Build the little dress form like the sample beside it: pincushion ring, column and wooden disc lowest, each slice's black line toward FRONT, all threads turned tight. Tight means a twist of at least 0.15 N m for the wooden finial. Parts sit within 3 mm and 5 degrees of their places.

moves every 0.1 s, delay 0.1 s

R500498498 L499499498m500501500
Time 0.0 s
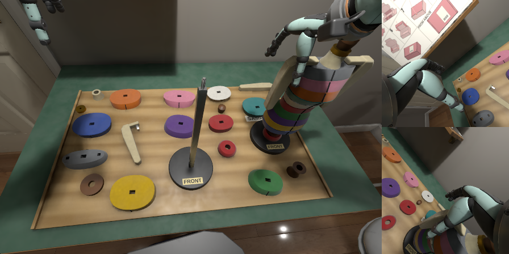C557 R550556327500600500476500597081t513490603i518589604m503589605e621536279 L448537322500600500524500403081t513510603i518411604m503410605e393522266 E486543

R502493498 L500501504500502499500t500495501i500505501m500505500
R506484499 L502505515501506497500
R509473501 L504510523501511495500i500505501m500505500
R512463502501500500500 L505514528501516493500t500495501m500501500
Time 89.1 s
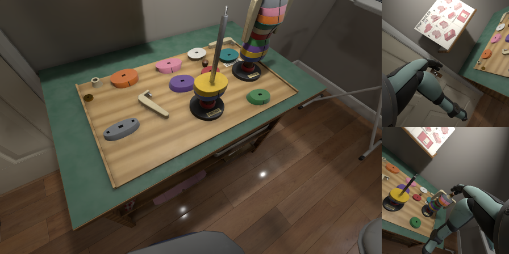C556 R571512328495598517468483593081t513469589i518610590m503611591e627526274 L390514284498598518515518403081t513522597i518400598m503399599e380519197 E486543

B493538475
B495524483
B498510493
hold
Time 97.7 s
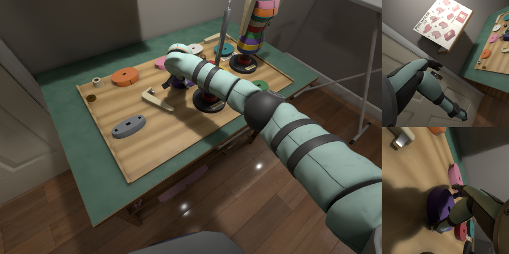C557 R499624391538591515456504590081t513502605i522616586m503595606e546575312 L391514283498598517515518403081t513522597i518400598m503399599e376518197 E486543

Rm500489502
Rm501489502
Rm502489501
Rm503489501
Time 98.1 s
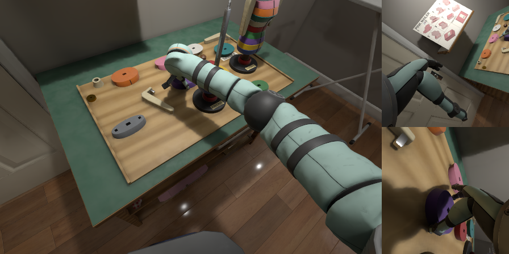C557 R499624391538591515456504590081t513497604i522616586m502589607e546575312 L391514283498598518515518403081t513522597i518400598m503399599e376518197 E486543

hold
R502499498500499500500
R502499495500496500500
R502499490500493500500
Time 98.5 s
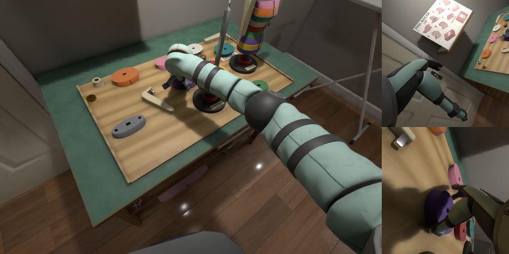C557 R500624391538591516455504589081t514496604i522616586m503588607e546575312 L391514283498598518515518403081t513522597i518400598m503399599e376518197 E486543

R503499485499490500500e521504501
R503499482499487500500
R503499480499485500500
R503499478499484500500
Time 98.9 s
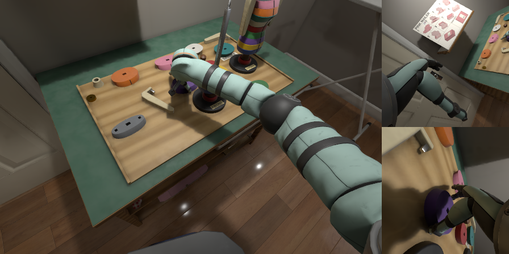C557 R500624385535591522440504580081t513496604i522616586m504588607e556577312 L391514283498598517515518403081t513522597i518400598m503399599e376518197 E486543

R503499477499483500500
R503499477499483500500
R504500476500483500500
R505500476500483500500t501500500m501486502
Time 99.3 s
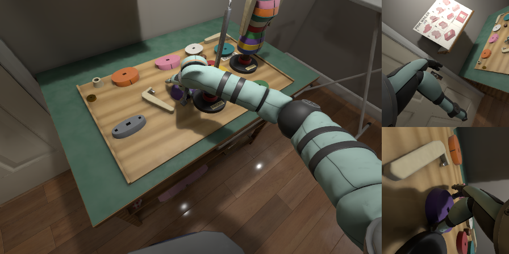C557 R500624377529591529424504565081t512501605i522616586m504591607e568579310 L391514283498598517515518403081t513522597i518400598m503399599e376518196 E486543

R507500476499483500500t502497500m500484502
R507500476499483500500m500482502
R507500477500484500500t504494499
R505499485500491500500
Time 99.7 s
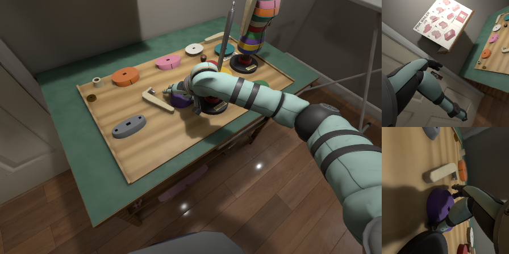C557 R501624366519591536408504539081t511502605i522616586m504593606e578579308 L391514283498598517515518403081t513522597i518400598m503399599e376518196 E486543

R504499495499498500500t503499500m500485502
Rt499503501m500487502
hold
hold
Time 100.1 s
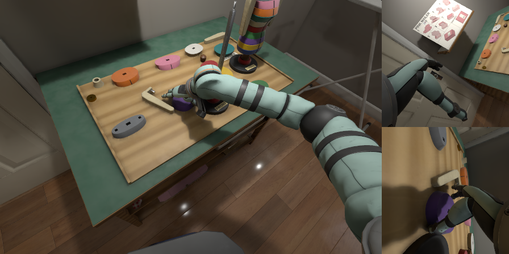C557 R501624363517591537406504534081t514498604i522616586m505590607e581579307 L391514283498598518515518403081t513522597i518400598m503399599e376518197 E486543

R501498499500500500500t500502500
hold
Rm500490501
hold
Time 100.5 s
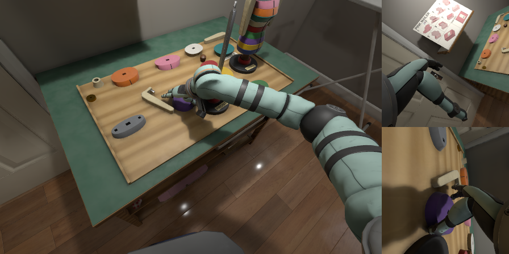C557 R500624363517591537406504534081t513497604i522616586m505588607e581579307 L391514283498598517515518403081t513522597i518400598m503399599e376518197 E486543

R502499500
Rm500492501
R502498500t500502500m500497500
Rt499500500m500501500
R501498500t500499500i500501499
Rt498498499i500502497m500502499
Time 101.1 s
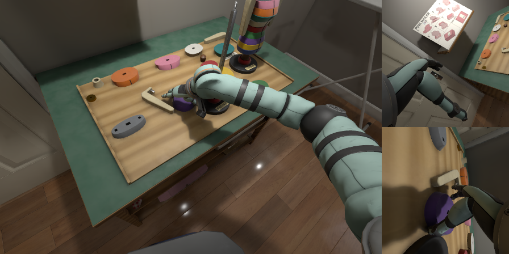C557 R501624363517591537406504534081t513496604i522616586m505588607e581579307 L391514283498598518515518403081t513522597i518400598m503399599e376518197 E486543

R501497499t499498499i500502498
Rt500497499i500499501m500502499
R501491499t501494498i498491508m499507496
R500482499t501491498i497486512m499508495
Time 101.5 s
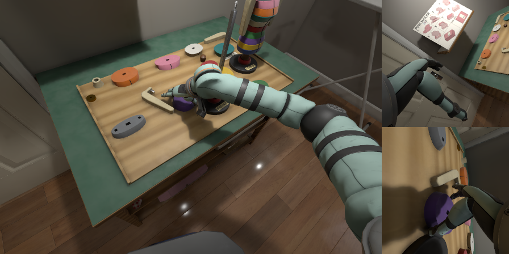C557 R501623363517591537406504534081t512494603i522618584m505590606e581579307 L391514283498598517515518403081t513522597i518400598m503399599e376518197 E486543

R500475499t500490497i497487510
R501472499i498490506m499503497
R501474500t500495497i499493503
R501481499t500497498
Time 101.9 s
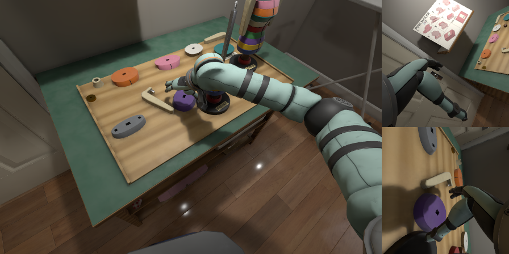C557 R501614363517591537406504534081t513484600i518603597m504598601e581574309 L391514283498598517515518403081t513522597i518400598m503399599e376518197 E486543

R501488499i500498501
hold
hold
R500492491
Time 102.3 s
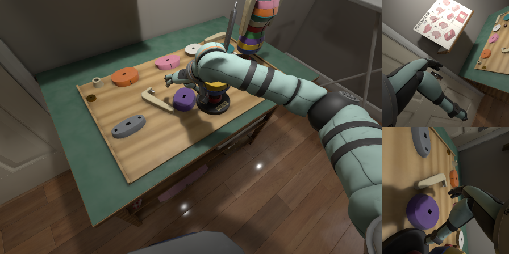C557 R501609363517591537406504534081t513481598i518599599m503599600e582572310 L391514283498598517515518403081t513522597i518400598m503399599e376518197 E486543

R500484482500501501500
R503472477499505502500
R506460476497508503500
R511451478496510504500
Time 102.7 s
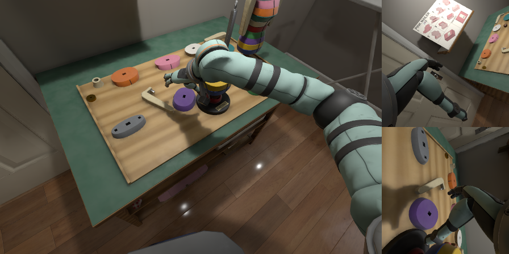C557 R501602357517592536407502537081t513481598i518598599m503599600e584569310 L391513283498598517515518403081t513522597i518400598m503399599e376518197 E486543

R516446482496511505500
R520445485496512505500
R523445487496513505500
R527445488496513506500
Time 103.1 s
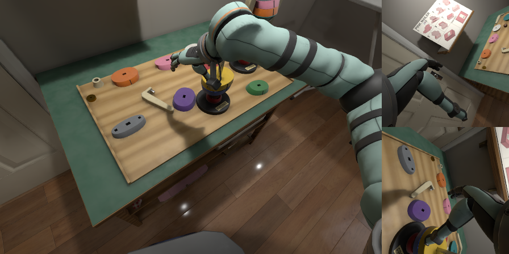C557 R507580349516595529414498552081t513481598i518598599m503599600e591555310 L391514283498598517515518403081t513522597i518400598m503399599e376518197 E486543

R530445489496512506500
R532448489497512506500
R535450490497513506500
R538451490497513506500
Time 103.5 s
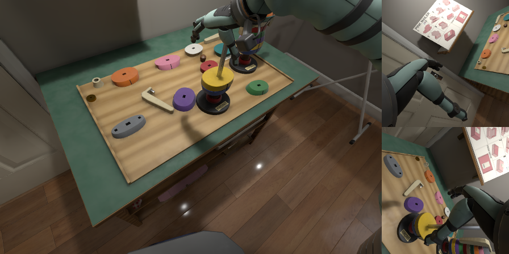C557 R519558344511597522426494567081t513481598i518598599m503599600e600540304 L391514283498598517515518403081t513522597i518400598m503399599e376518197 E486543

R540453490498513507500
R542456490498513507500
R545459489498513507500
R548462488499513507500
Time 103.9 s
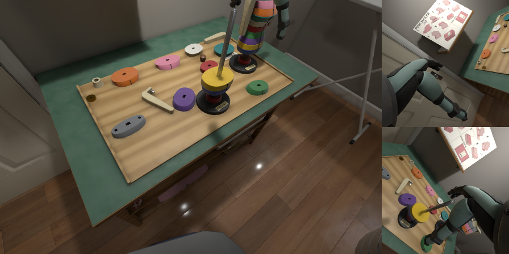C557 R536538340505598517441489580081t513481598i518598599m503599600e611528292 L390514283498598517515518403081t513522597i518400598m503399599e375518197 E486543

R549465488500513506500
R549469487500513506500
R547474486500512506500
R541478486500509505500
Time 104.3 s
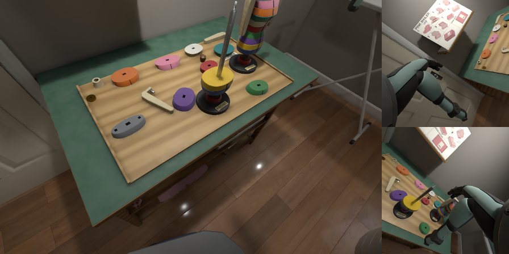C557 R556523334498599516460484590081t513481598i518598599m503599600e621522273 L390513284498598518515518403081t513522597i518400598m503399599e375519197 E486543

R533483487500505502500
R521486489500502501500
R510488492500501500500
R503493495
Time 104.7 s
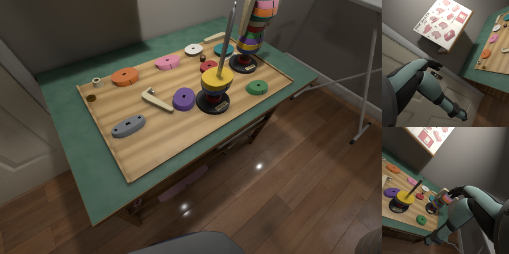C556 R570515329494598517469482593081t513481598i518598599m503599600e625519259 L390513284498598518515518403081t513522597i518400598m503399599e375519198 E486543

R500497498
hold
hold
hold
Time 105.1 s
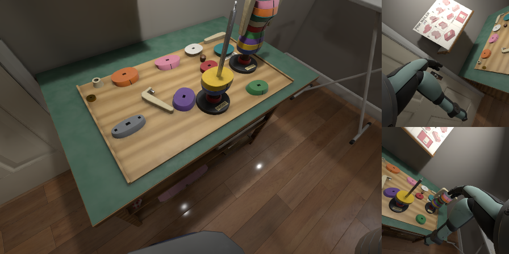C557 R571514328494598517469482593081t513481598i518598599m503599600e625519259 L390514284498598517515518403081t513522597i518400598m503399599e375519197 E486543

hold
hold
R499499499
hold
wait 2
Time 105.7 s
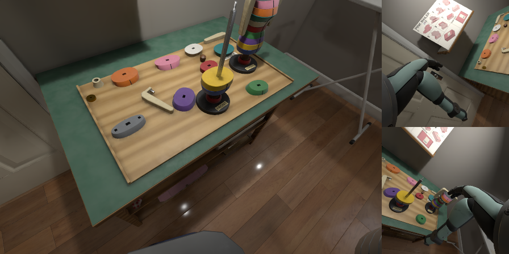C557 R571514328495598517469482593081t513481598i518598599m503599600e625519260 L390514284498598517515518403081t513522597i518400598m503399599e375519197 E486543

R493506501t500504503i500495503m500496503
R483515504t500504502i500497502m500498501
R471520507t500501500m500498501
R460523508t500501500i500498501m500498500
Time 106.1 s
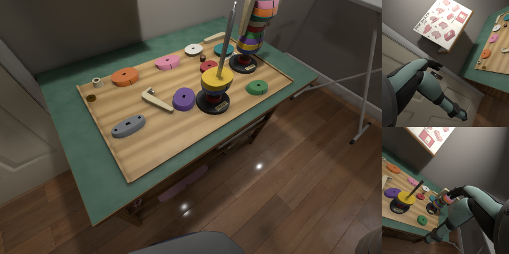C556 R566518330495598517469483594081t513484600i518595601m503596602e624519261 L390513284498598518515518403081t513522597i518400598m503399599e375519198 E486543

R451525508t500506502i500493502m500496501
R447525508t500501501i500499501m500499501
R446524508500500500500t500504502i500496502m500499501
R446525508499501500500t500498499i500502499m500501500
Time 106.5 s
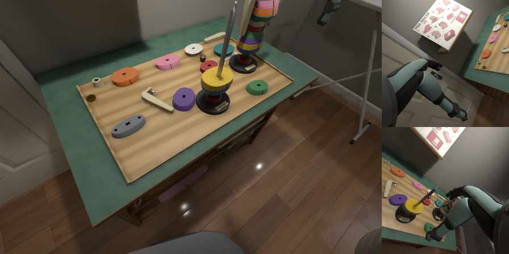C557 R547528333495599516469483594081t513487601i518591602m503594602e618524280 L390514284498598517515518403081t513522597i518400598m503399599e375519197 E486543

R447527509497505500500
R449530511496508499500t500498499i500503499
R452533514494511499500
R456537516492514499500
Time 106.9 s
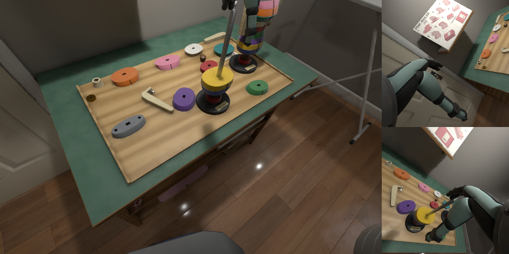C557 R521543339498599511477489597081t513485600i518594602m503595602e601527301 L390514283497598517515518403081t513522597i518400598m503399599e375518197 E486543

R461541518491516499500
R466545520490517499500
R473548522490518500500
R479551524490518501500
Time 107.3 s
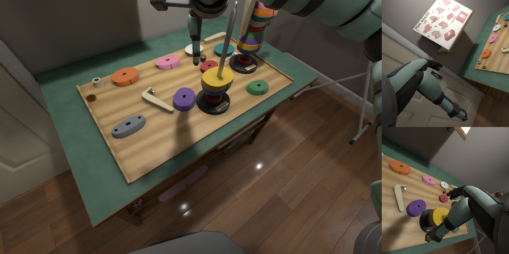C557 R506559346501600498498502600081t513485600i518594602m503595602e579529312 L391514283498598517515518403081t513522597i518400598m503399599e376518197 E486543

R486553525490517502500
R493554526491515502500
R498554525494512502500
R502552523496509502500
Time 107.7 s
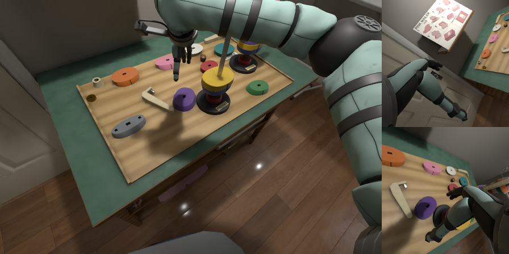C557 R498586358497598482525518595081t513485600i518594602m503595602e565540317 L391514283498598517515518403081t513522597i518400598m503399599e376518197 E486543

R506545519
R507538514500502501500
R506528508
R504518503
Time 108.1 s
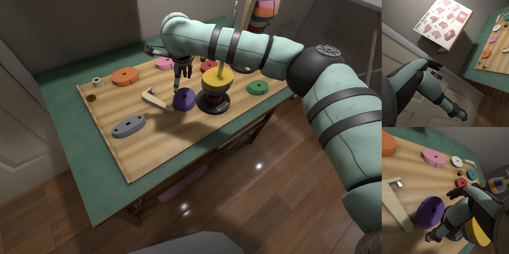C557 R498603364495598480530521593081t513485600i518594602m503595602e561552317 L391514283498598517515518403081t513522597i518400598m503399599e376518197 E486543

R503508501
hold
R502499500
hold
hold
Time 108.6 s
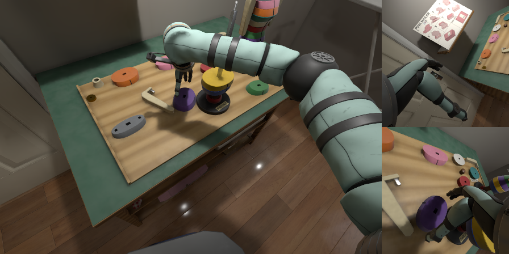C557 R499608366495598480531521593081t513485600i518594602m503595602e561555317 L391514283498598517515518403081t513522597i518400598m503399599e376518197 E486543

hold
R502498499
hold
R502498499
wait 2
Ri501505498m500503500
Ri502509495m500510496
Ri502506497m500510496
Ri502504498m500509497
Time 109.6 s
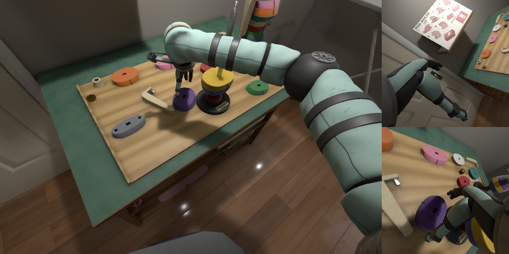C557 R499608366495598480531521593081t513485600i518597601m503596602e561555317 L391514283498598517515518403081t513522597i518400598m503399599e376518197 E486543

Ri501504498
Ri501504497m500504499
Ri501504497m500504499
hold
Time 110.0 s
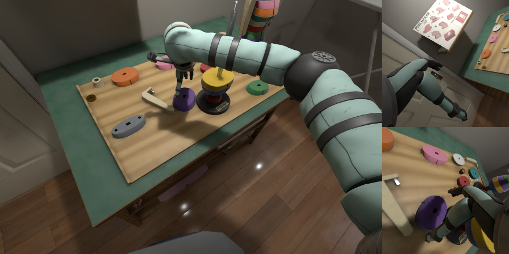C557 R499608366495598480531521593081t513485600i520603598m503608599e561555317 L391514283498598517515518403081t513522597i518400598m503399599e376518197 E486543

Rm501503499
Ri500504497m501503499
Rm500503499
Ri500504497m500503499
R501500500m500503499
R501508499i500504497m500503499
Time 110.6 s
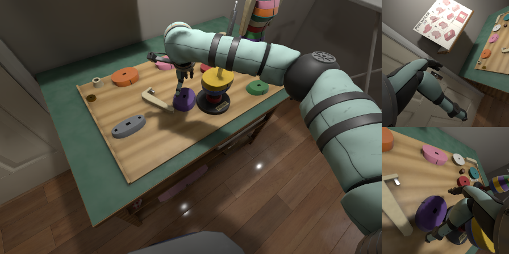C557 R499608366495598480531521593081t513485600i521604597m504614596e561555317 L391514283498598517515518403081t513522597i518400598m503399599e376518197 E486543

R502518499499499500500m500503498
R502525499m500503498
R501527499i501504497m500503498
R501522499m500502499
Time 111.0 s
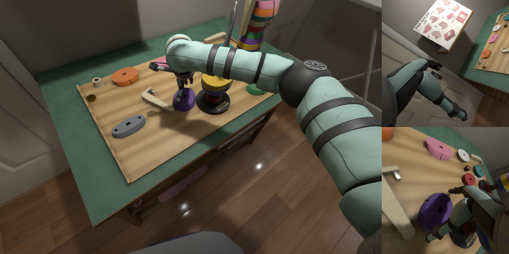C557 R500616366495598479530522593081t513485600i521605596m504618595e561559317 L391514283498598518515518403081t513522597i518400598m503399599e376518197 E486543

R501515499
R501507499i500504497
Ri500504497
Rm500499501
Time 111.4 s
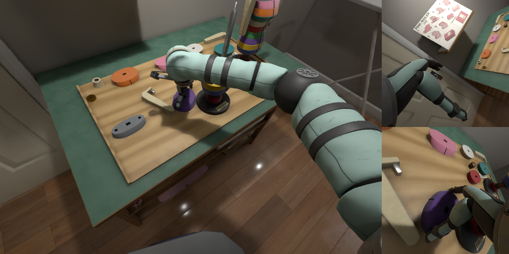C557 R500623366495598479530521593081t513485600i521607595m504620593e560563316 L391513283498598518515518403081t513522597i518400598m503399599e376518197 E486543

R501500499i500504497m500498502
Ri500504497m500492506
Ri500504497m500490507
Ri500503496
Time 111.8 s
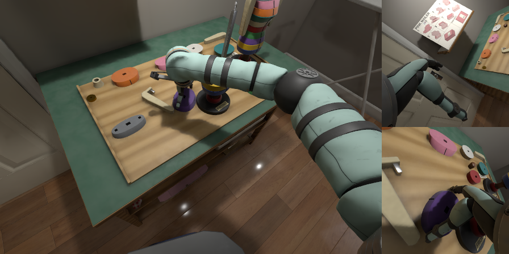C557 R499623366495598480530520593081t513485600i521612591m503620594e560564316 L391514283498598518515518403081t513522597i518400598m503399599e376518197 E486543

Ri500503497
R501500498499500501500i501504495
Ri501505495
hold
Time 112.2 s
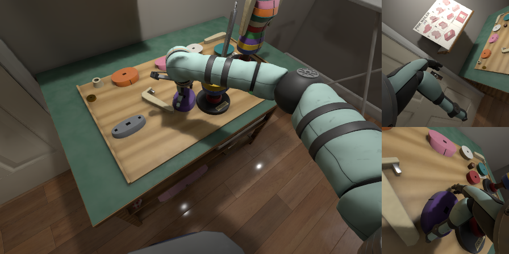C557 R500623366495598481530520593081t513485600i522616587m503618595e560563316 L391514283498598517515518403081t513522597i518400598m503399599e376518197 E486543

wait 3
Ri500501498m500502499
Rm500503498
Rm500503497
hold
Rm501500500
Rm500498502
Rm500496504
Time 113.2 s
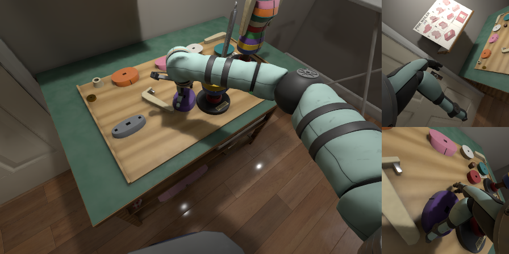C557 R500623366495598480530521593081t513485600i522620581m504621593e560564316 L391514283498598518515518403081t513522597i518400598m503399599e376518197 E486543

Rm500495505
Rm500494505
Rm500493505
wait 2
R501491498m500495503
R501481498m500496502
R501472499m500501499
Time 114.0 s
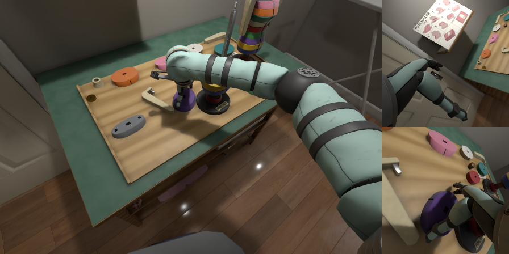C557 R500622366495598480530520593081t513485600i522620581m504616596e560563316 L391514283498598517515518403081t513522597i518400598m503399599e376518197 E486543

R501469499m500504497
R501474499m500504497
R501482499
R501490500m500502499
